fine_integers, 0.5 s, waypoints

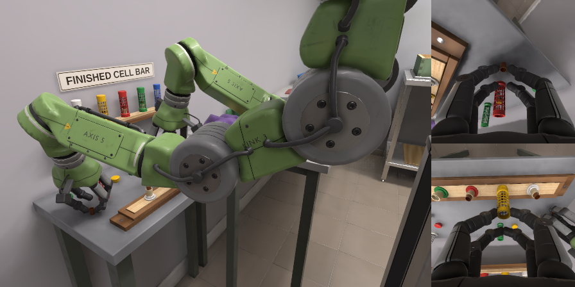R 486 74 913, 34 3 -94, -2 100 2, 15, tips 18 -14 145, 18 17 146, -18 5 141, -18 -4 141. L 571 241 824, 21 -26 -94, 79 62 0, 13, tips 19 15 146, 18 -14 147, -18 -15 147, -18 15 147. Base. Camera 29 509 1191, 51 -77 -38, -83 -55 -1
48578,7353,91271,-182,27922,392,1487,1837,-1401,14497,1842,1686,14556,-1842,475,14126,-1842,-434,14140,57077,24129,82434,12316,25372,-2106,1310,1854,1476,14612,1842,-1434,14676,-1842,-1503,14652,-1842,1476,14671,0,0,0

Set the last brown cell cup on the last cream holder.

48559,7401,90176,-198,27904,276,2120,1838,-1753,14463,1842,2064,14567,-1842,776,14175,-1842,-740,14197,57076,24113,82462,12313,25368,-2103,0,1854,-952,13448,1842,1964,12794,-1842,1841,12827,-1842,-1924,12852,1,-2,2
